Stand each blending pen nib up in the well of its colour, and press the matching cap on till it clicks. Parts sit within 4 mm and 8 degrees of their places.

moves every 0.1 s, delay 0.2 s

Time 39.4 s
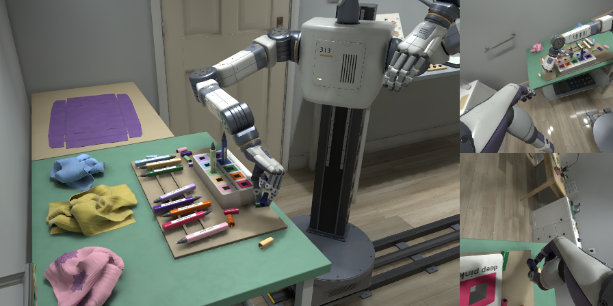C526 R519643480487594469594502467004t515533624i516559626m506544567r490541559l479541554e477598577 L606571504500598521579488560096t515512623i521394624m504394625r487393622l472396602e701528541

R486484523512510488500
R486485523513510488500
R486485523513509488500
R485486523513509488500
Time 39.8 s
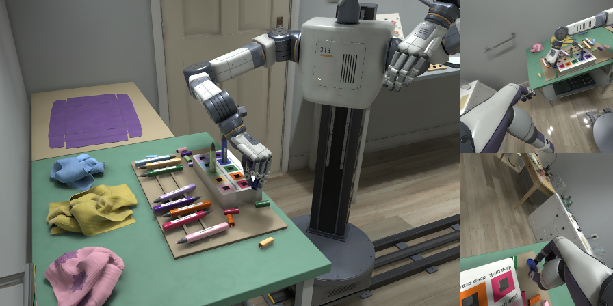C526 R514637490500599487589494454004t515533624i516559626m506544567r490541559l479541554e472595583 L606571504500598521579488560096t515512623i521394624m504394625r487393622l472396602e701528541

R486486523512509489500
R486486523512510489500
R486486523513510488500
R486486523513510488500
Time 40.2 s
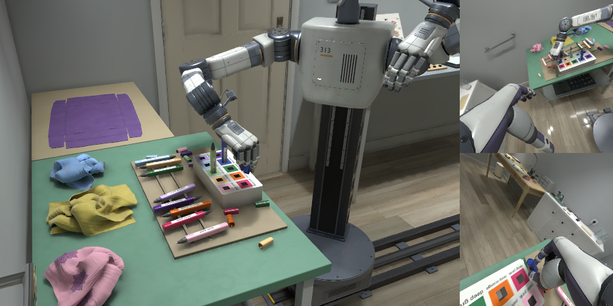C526 R509632499514599501581489443004t515533624i516559626m506544567r490541559l479541554e468594588 L606571504500598521579488560096t515512623i521394624m504394625r487393622l472396602e701528541

R486486523513509488500
R486486523512509488500
R485487523512509488500e492496520
R485487524512509488500e492495521
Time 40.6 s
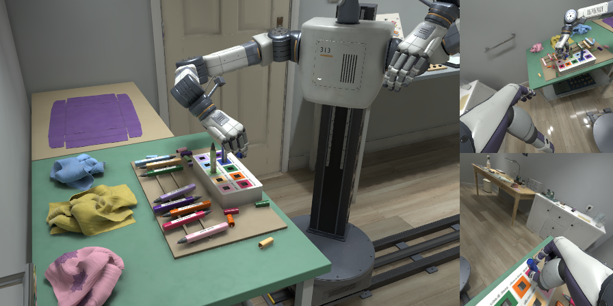C526 R503625510534592517569488428004t515533624i516559626m506544567r490541559l479541554e464593598 L606571504500598521579488560096t515512623i521394624m504394625r487393622l472396602e701528541

R485486524513509488500
R486487524513510488500
R486488523512510489500
R486490524512509489500t502506499
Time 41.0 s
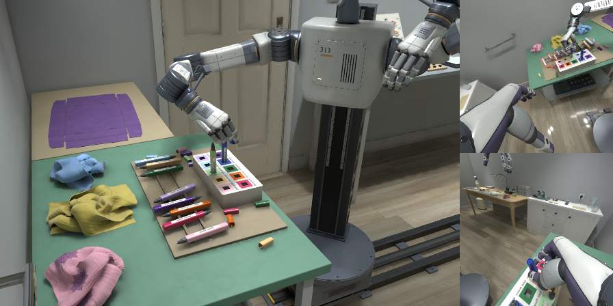C526 R498619521552581526556491418004t515533624i516559626m506544567r490541559l479541554e461592607 L606571504500598521579488560096t515512623i521394624m504394625r487393622l472396602e701528541

R486492524512509488500
R487496522512508489500
R490501517509506492500
R494506511506504494500
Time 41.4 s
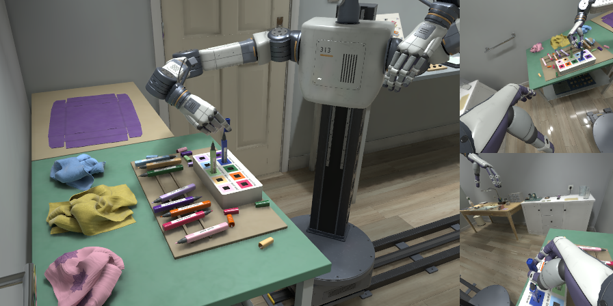C526 R493615530568567531544497410004t516532625i516559626m506544567r490541559l479541554e459592616 L606571504500598521579488560096t515512623i521394624m504394625r487393622l472396602e701528541

R497506505
hold
R500500500
hold
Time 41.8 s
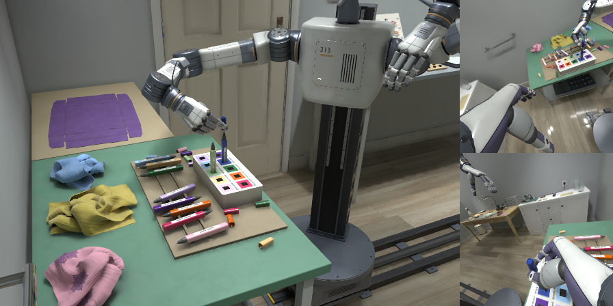C526 R491617533572561532540500409004t516532625i516559626m506544567r490541559l479541554e459592619 L606571504500598521579488560096t515512623i521394624m504394625r487393622l472396602e701528541

hold
R501500499498494500500
R502501497497488500500
R502504497497490500500
R501509498
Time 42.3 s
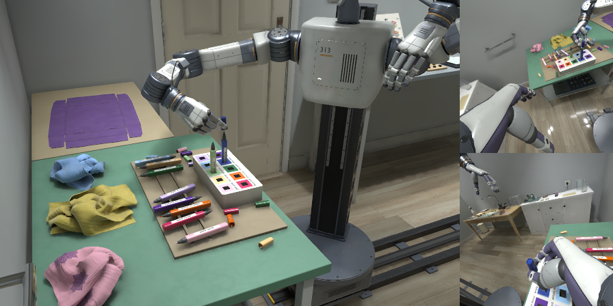C526 R492617533570562536547498412004t516532625i516559626m506544567r490541559l479541554e459593616 L606571504500598521579488560096t515512623i521394624m504394625r487393622l472396602e701528541

R500514501500499500500e500500498
R500516501e501503500
R500514500e501504500
R500512499
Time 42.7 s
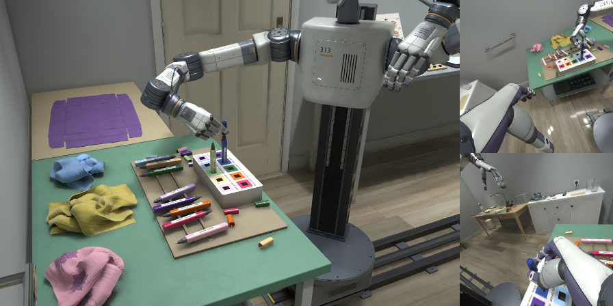C526 R492621533568562538551497414004t516532625i516559626m506544567r490541559l479541554e460594614 L606571504500598521579488560096t515512623i521394624m504394625r487393622l472396602e701528541

hold
R500502500
hold
hold
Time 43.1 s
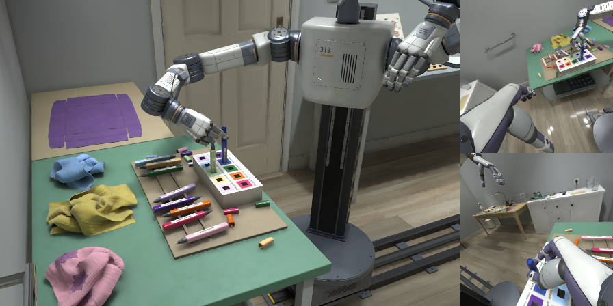C526 R492625533568562538551497414004t516532625i516559626m506544567r490541559l479541554e460595614 L606571504500598521579488560096t515512623i521394624m504394625r487393622l472396602e701528541

hold
Rt500503499i500497499
Rt499500500i500499500
Rt500498500i500502500
R500501500t501496500i500504500
Rt500494500i499508500m500500502r500500502l500500501
